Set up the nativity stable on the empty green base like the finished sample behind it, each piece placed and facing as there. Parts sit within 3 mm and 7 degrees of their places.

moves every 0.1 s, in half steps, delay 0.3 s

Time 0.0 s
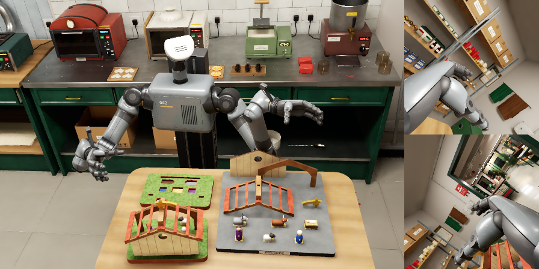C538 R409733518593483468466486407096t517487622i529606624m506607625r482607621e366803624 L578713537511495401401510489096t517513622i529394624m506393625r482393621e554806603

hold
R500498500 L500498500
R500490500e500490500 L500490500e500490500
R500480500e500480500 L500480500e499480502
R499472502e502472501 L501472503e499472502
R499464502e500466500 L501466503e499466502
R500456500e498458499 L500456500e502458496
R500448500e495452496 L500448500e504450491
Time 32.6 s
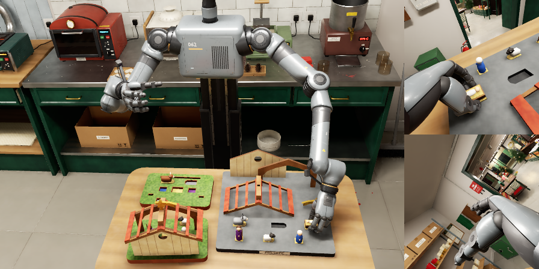C538 R452668525595483472470486406096t517487622i529606623m506607625r482607621e405738629 L587809500471596503511500599030t517478624i526431624m506433625r487460567e603717599

Li500504500
Li500504500
Lt500494500i500501500m500504499r500500499
Lt501489498i500502499m500507498r500500497
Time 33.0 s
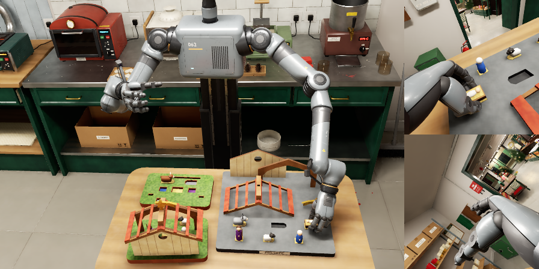C538 R452668525595483472470487406096t517487622i529606623m506607625r482607621e405738629 L587809500471596503511500599029t517480624i525435625m506435625r487460567e603717599

L499498502t501485497i500505498m500508497
L500488500r500500497
L500476500t501486497i499507498m500509497r500500497
L500468500r500500497e518474504
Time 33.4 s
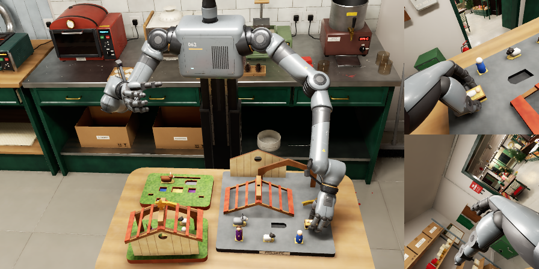C538 R452668525595483472470487406096t517487622i529606623m506607625r482607621e405738629 L587809500471596503511500599026t517478624i525435625m506436625r487460565e603717599

L500470500r500500497e516474503
L500480500e510484502
L500492500499500502500r500500497e504494502
hold
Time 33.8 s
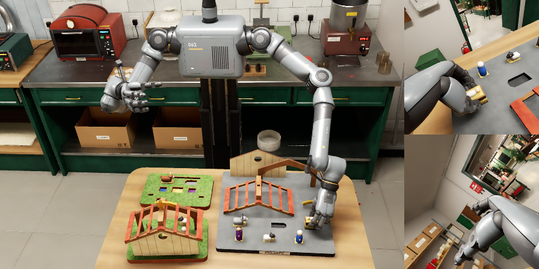C538 R452668525595483472470487406096t517487622i529606623m506607625r482607621e405738629 L587804500472596503511500599025t517478624i525436624m506436625r487460561e606714600

L500500500
L497498501r500499499
L488488501
L475476502
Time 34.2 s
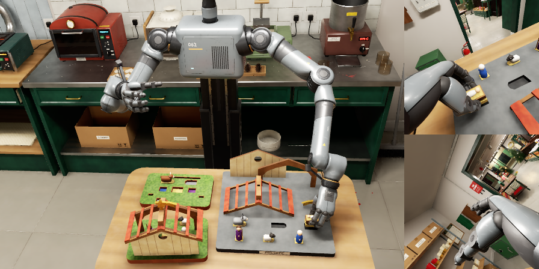C538 R452668525595483472470487406096t517487622i529606623m506607625r482607621e405738629 L587803500471596502511501599025t517478624i525436624m506436625r487460558e607712600

L449470505r500499499
L424468507
L406470507
L399472508500500500500
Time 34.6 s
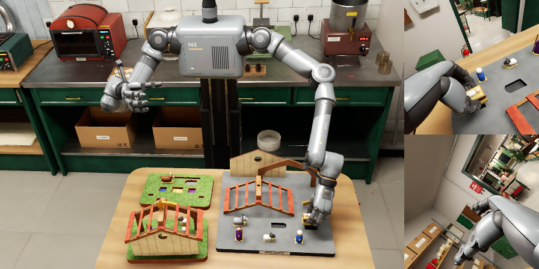C538 R452668525595483472470487406096t517487622i529606623m506607625r482607621e405738629 L583799500471596502511501599025t517478624i525436624m506436625r487459558e608710600

L396478509
L395476507500500500500
L399478508
L398480510
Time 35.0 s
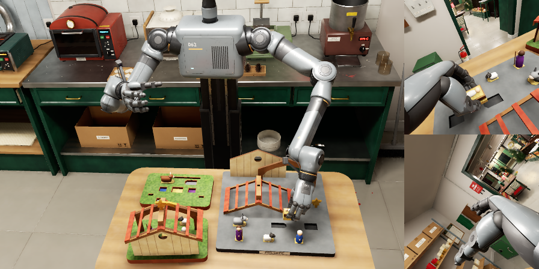C538 R452668525595483472470487406096t517487622i529606623m506607625r482607621e405738629 L563793502471596503511501599025t517478624i525436624m506436625r487458557e609708601

L396486515500502500500
L396488520
L398492525
L402496531
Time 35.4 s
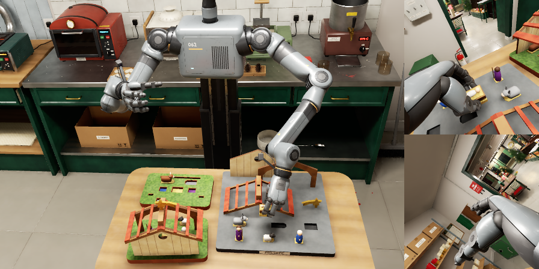C538 R452668525595483472470487406096t517487622i529606623m506607625r482607621e405738629 L541789504471596503511501599025t517478624i525436624m506436625r487458557e605715600

L403500539e465532490
L403504543e462530491
L406508547500502500500
L408510552
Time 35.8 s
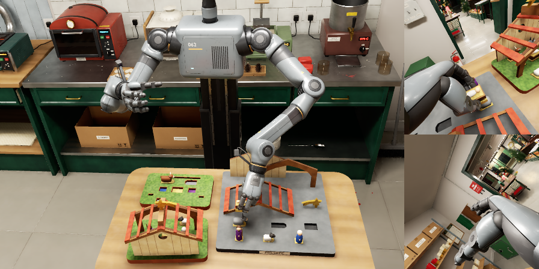C538 R452668525595483472470487406096t517487622i529606623m506607625r482607621e405738629 L519788510472596503512500599025t517478624i525436624m506436625r487458557e598722598

L412514556
L413516559
L417518561498502499500e454534503
L418522563e454532505
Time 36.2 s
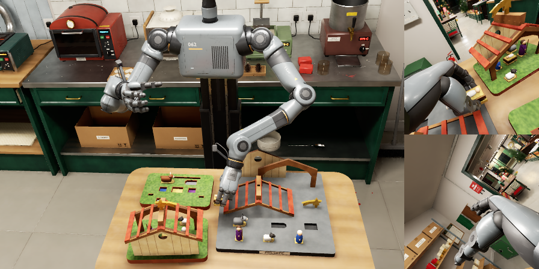C538 R452668525595483472470487406096t517487622i529606623m506607625r482607621e405738629 L499789520472596503513500599025t517478624i525436624m506436625r487458557e590730597

L421524565e451532510
L425526567e449532514
L426526569
L426526569
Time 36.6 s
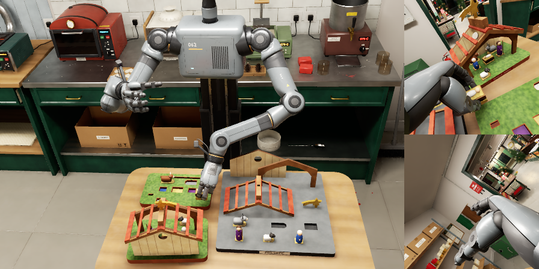C538 R452668525595483472470487406096t517487622i529606623m506607625r482607621e405738629 L481794534472596503513501599025t517478624i525436624m506436625r487458557e580737598

L428524566
L435524560501502498500
L450518545e459512507
L466512530e474506503
